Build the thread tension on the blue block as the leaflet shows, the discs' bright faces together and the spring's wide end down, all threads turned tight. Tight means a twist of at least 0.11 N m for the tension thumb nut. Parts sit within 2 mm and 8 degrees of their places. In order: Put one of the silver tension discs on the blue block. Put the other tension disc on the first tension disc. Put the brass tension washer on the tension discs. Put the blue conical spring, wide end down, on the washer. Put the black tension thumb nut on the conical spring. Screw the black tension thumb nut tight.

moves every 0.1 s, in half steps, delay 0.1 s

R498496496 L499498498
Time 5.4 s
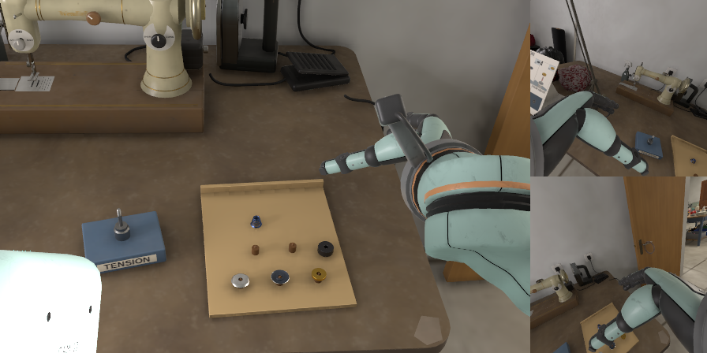C540 R526588368438553558569502573081t513490603i518589604m503590605e591608299 L424605362558557558575490435081t513510603i518411604m503411605e346597315

B504503500
B513511500
B520518499
L487502505 B521519499
B515513500
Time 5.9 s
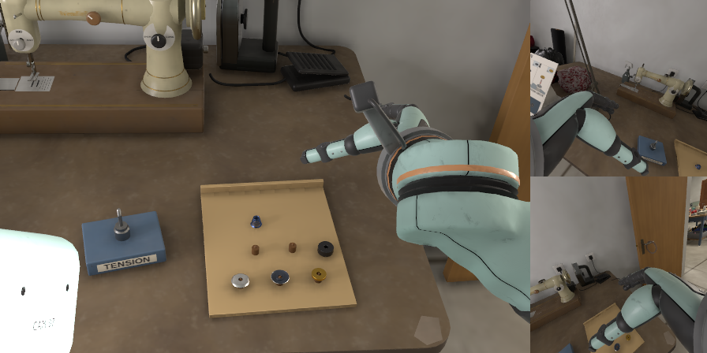C540 R520588374438553558569502573081t513490603i518589604m503590605e586607303 L418605367558557558575490435081t513510603i518411604m503411605e341597320

hold
hold
R517496486 L516490487
hold
hold
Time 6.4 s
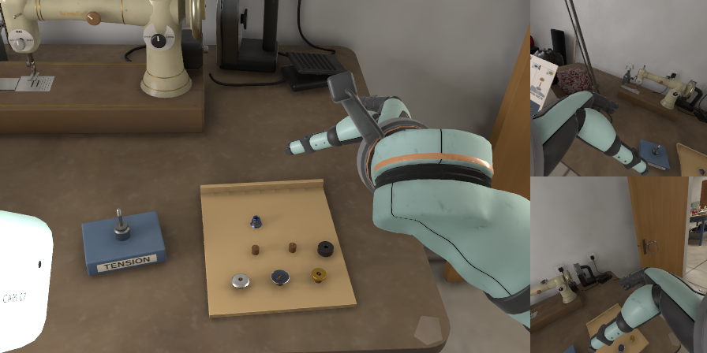C540 R518588375437552558569502573081t513490603i518589604m503590605e582608306 L416604368558557558575491435081t513510603i518411604m503411605e337596323

hold
hold
hold
hold
hold
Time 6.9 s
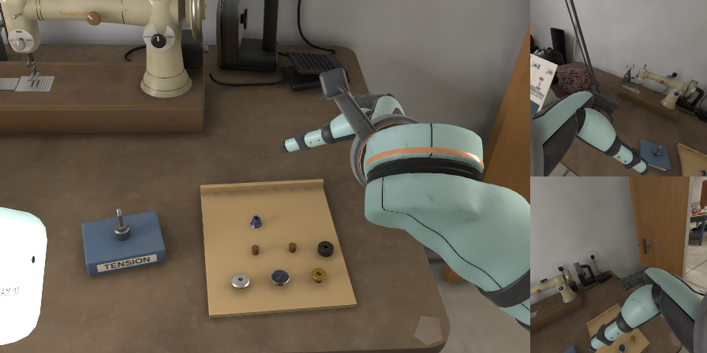C540 R517588376438553558569502573081t513490603i518589604m503590605e582608306 L415604369558557558575490435081t513510603i518411604m503411605e337597323

R498498501
R499504507502500495500
R503516519503498489500
R505532531504494482500e500518509
R506548545506492474500e499524514
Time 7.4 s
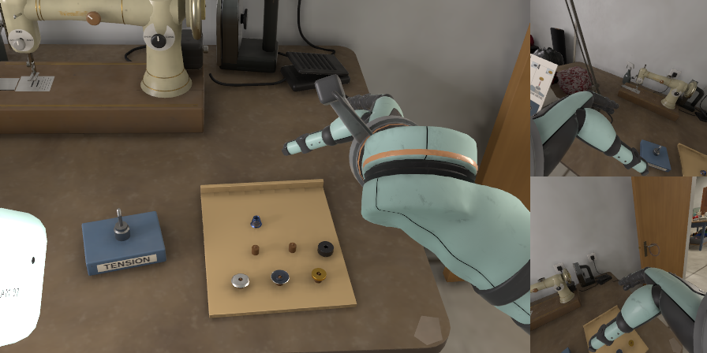C540 R518591379440556557568497574081t513490603i518589604m503590605e582609306 L415604369558557558575490435081t513510603i518411604m503411605e337597323

R503562553507490467500e498526517
R498576556510486459500e499532519
R491590555510480451500e496538522 Le501506502
R481598549510474447500e493540524
R469602539511470444500e490540528
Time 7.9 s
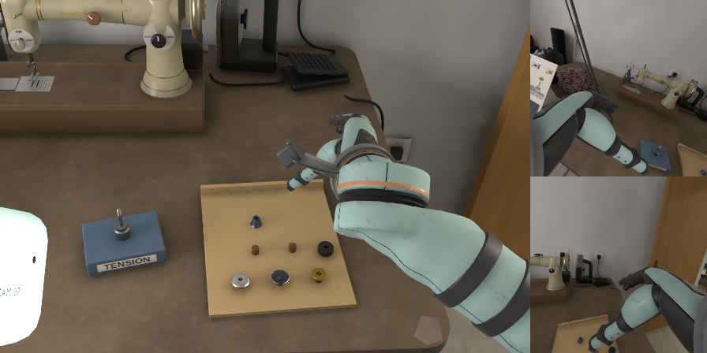C540 R518611393455570555553471580081t513490603i518589604m503590605e582618311 L415605369558557558575490435081t513510603i518411604m503411605e337597323

R461602528513466443500e489540526
R454596516515464447500
R450588504515464451500
R452574496511466458500e490528519
R458558493509472466500e492518518
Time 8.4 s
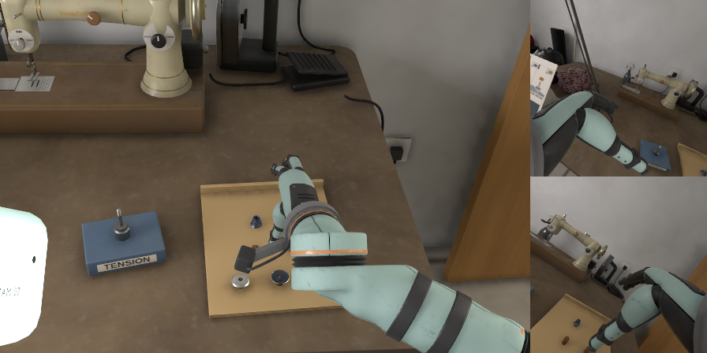C540 R508639401478581554504446584081t513490603i518589604m503590605e579628317 L415605369558557558575490435081t513510603i518411604m503411605e337597323

R468540492507478476500e491514514
R482520492504486486500e495510507
R493504495e497504504
Re497502504
hold
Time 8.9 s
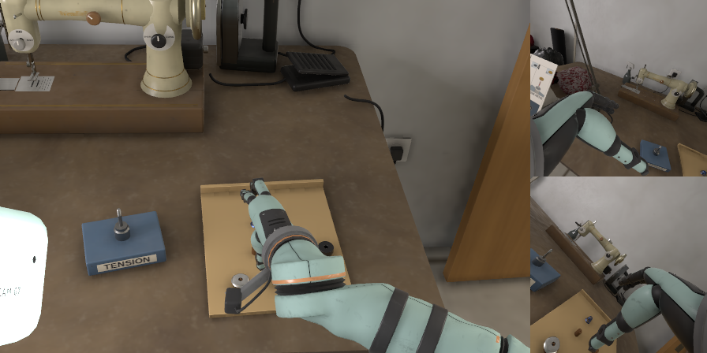C540 R501649400485582555478443579081t513490603i518589604m503590605e578631320 L415604369558557558575490435081t513510603i518411604m503411605e337597323

R501498497
hold
Ri499500500m500494500
Ri498500500m500472495
R499496498502500499500i496500500m501453477
Ri496500500m502456463
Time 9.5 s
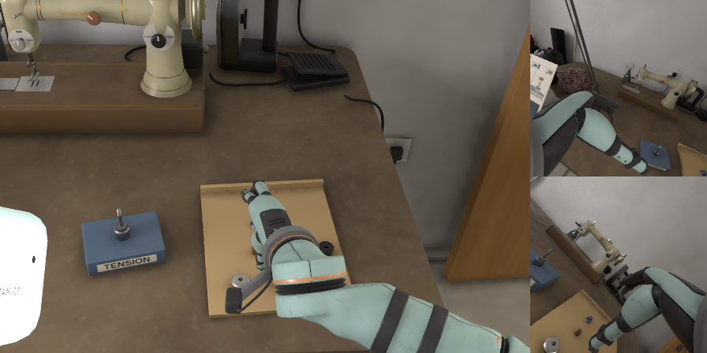C540 R501649400485582555478443579078t513490603i516589604m503572603e578631320 L415605369558557558575490435081t513510603i518411604m503411605e337597323

Rm503475466
hold
Rm500498493
Rm500500495
R499498498497500499500t500502501i500497501
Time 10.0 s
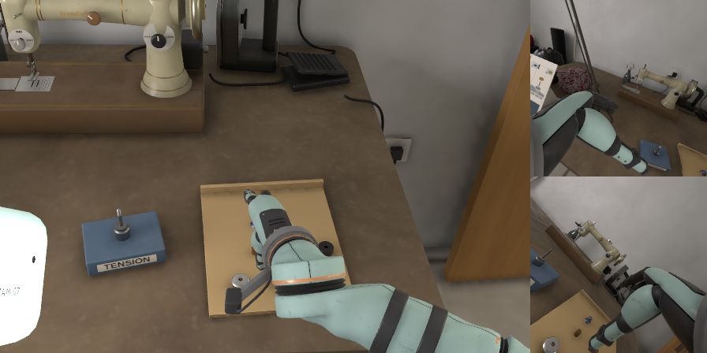C540 R501649400485582555478443579060t513489603i513588604m505536565e578631320 L415605369558557558575490435081t513510603i518411604m503411605e337597323

R497504499489500497500t500508501i500492499
R496514500479500495500t500510498i500488493
R492530506468502492500t500512494i500488489
R488544511458500489500i500490488
R488554511452500487500i500490492
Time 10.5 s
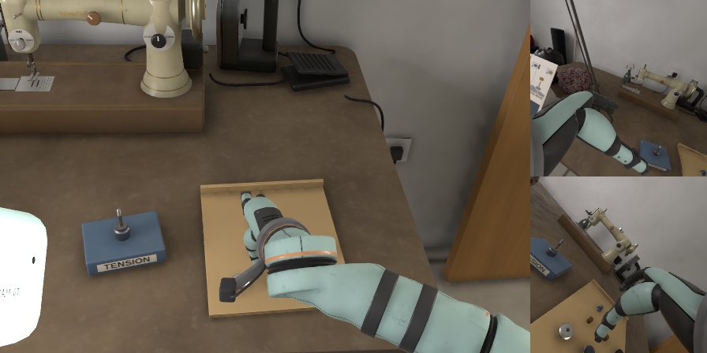C540 R500655401490592538476460589039t513503602i513572597m505537562e576629325 L415604369558557558575490435081t513510603i518411604m503411605e337597323

R490558510454500486500t497498492i500497496
R492556506459500488500i500498499
R495552503466500491500t498499488i500498500
R497544499479500495500t499506492
R499536498t500502499i501497499
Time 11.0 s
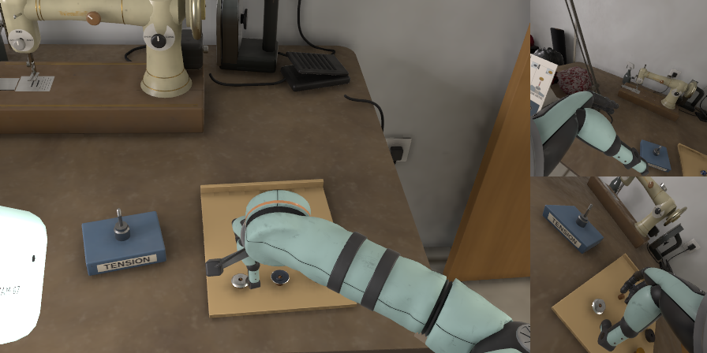C540 R498672402500600501474499597031t513507594i513565591m505537562e567632337 L415605369558557558575490435081t513510603i518411604m503411605e337597323

R499520498t501511499i502489496m500500498
R499504498t500502498i500499500m500499500
Ri499502501m500500501
Rt500499498m500500501
Rt500501499
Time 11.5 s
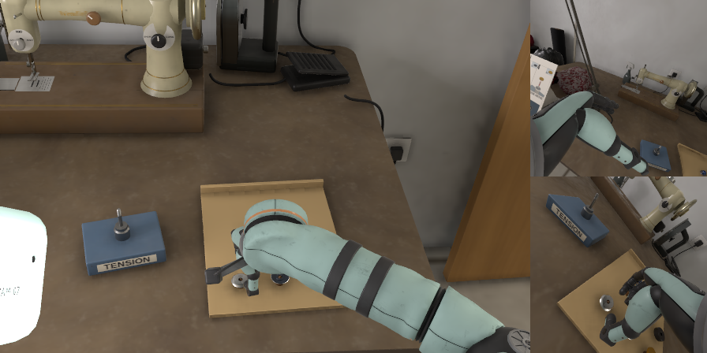C540 R498677402500600499474501597022t513514591i514561591m505536562e566635338 L415604369558557558575490435081t513510603i518411604m503411605e337597323

hold
R499494498
R498492496
hold
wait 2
R497512504
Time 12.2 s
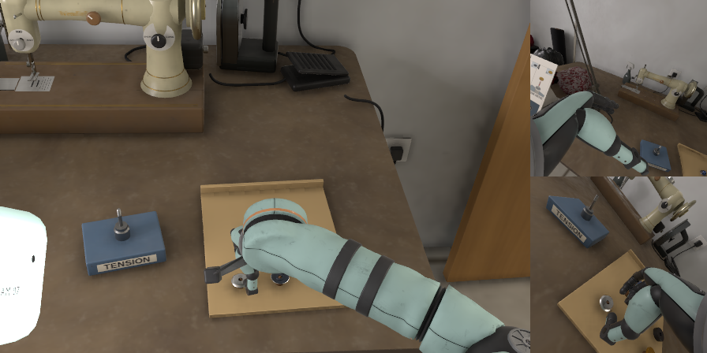C540 R498676402500600500474500597022t513515590i513563591m505537562e566635338 L415605369558557558575490435081t513510603i518411604m503411605e337597323

R496526509
R497528506502500499500
R498522501
R499510498
hold
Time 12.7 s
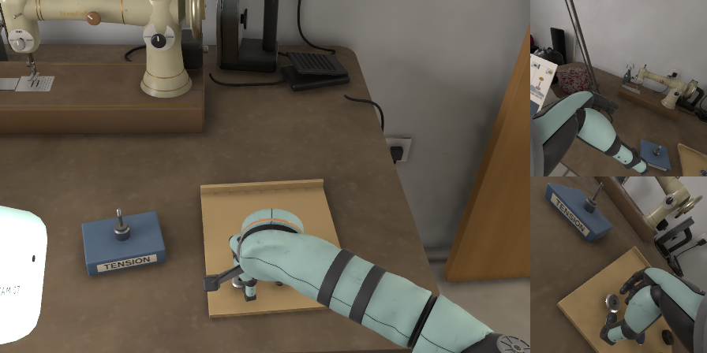C540 R497682404500600500474500597022t513515590i513563591m505537562e565639338 L415605369558557558575490435081t513510603i518411604m503411605e337597323

hold
hold
Rt501505500i501495500
Rt501509500
Rt501508500
Rt500502500i500495500
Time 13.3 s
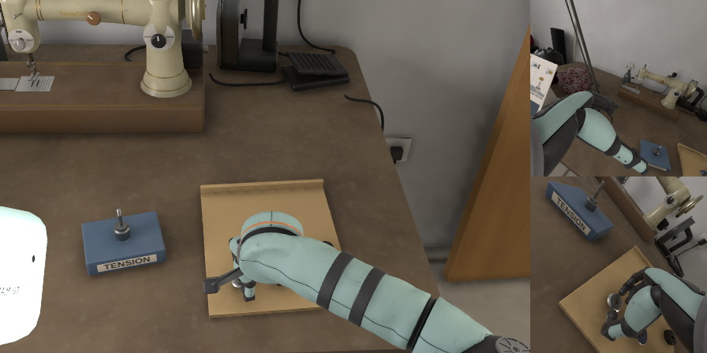C540 R497683404500600500474500597015t514521590i514559591m505537562e565639338 L415605369558557558575490435081t513510603i518411604m503411605e337597323

hold
Rt500499500
Rt500499500i500500499
Ri500499499m500500497
Rt500502499i500497499
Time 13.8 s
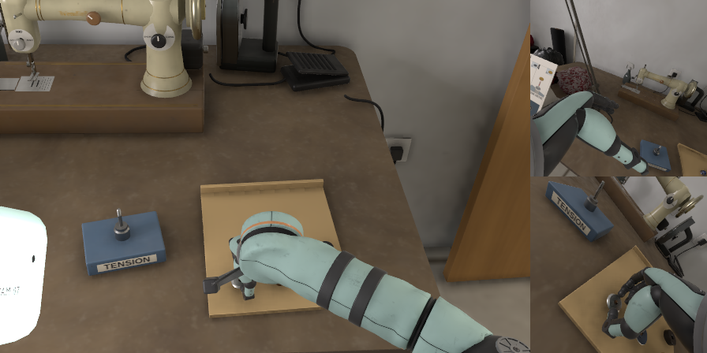C540 R497683404500600500474500597013t514521590i514556591m505537562e565639338 L415605369558557558575490435081t513510603i518411604m503411605e337597323

hold
Rm500500497
hold
hold
R499488498
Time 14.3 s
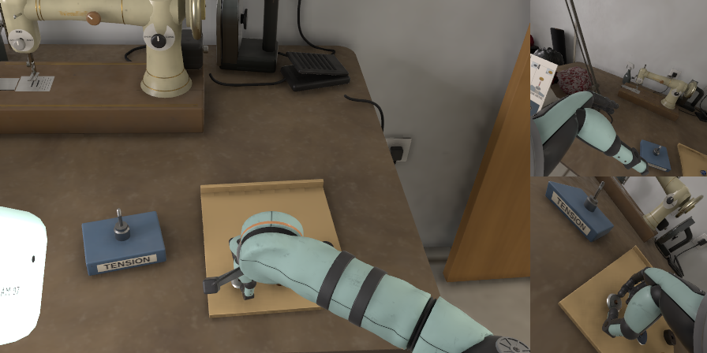C540 R497683404500600500474500597012t514522590i514556591m505537558e565639338 L415604369558557558575490435081t513510603i518411604m503411605e337597323

R499478498
R493460499503498501500
R485444501506498503500
R466430509520494507500
R447422515533488512500
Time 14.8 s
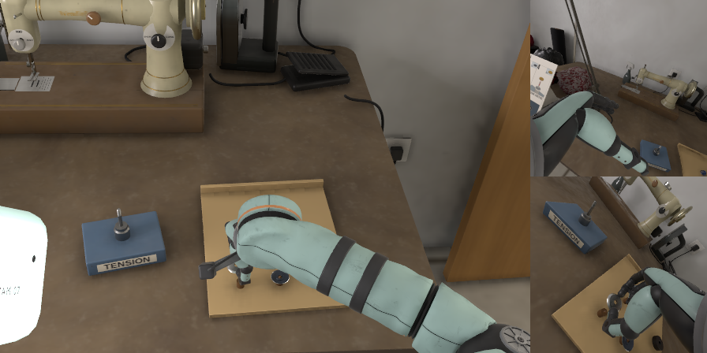C540 R496675404499600503473497596012t514522590i514556591m505537557e565636339 L415605369558557558575490435081t513510603i518411604m503411605e337597323

R435426519535486511500
R425436522530486509500
R414458530514482506500
R404480536500480500500
R399498541484480491500
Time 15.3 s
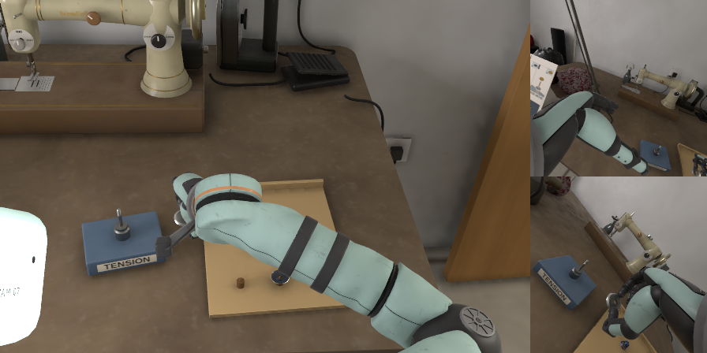C540 R476658412489596526462471588011t514522590i514555591m505537557e556638347 L415604369558557558575490435081t513510603i518411604m503411605e337597323

R401508540471482484500
R413506533468484483500
R431502524474486485500
R459512513486490491500
R484522504
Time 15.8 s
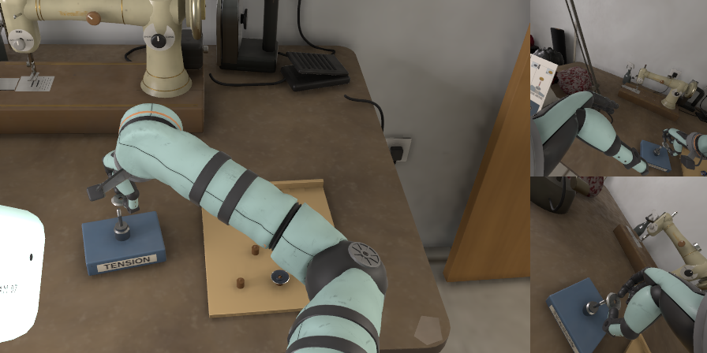C540 R451659422500600501445499583011t514522590i514555591m505537557e528633364 L415605369558557558575490435081t513510603i518411604m503411605e337597323

R497516499
hold
hold
R501498497
hold
hold
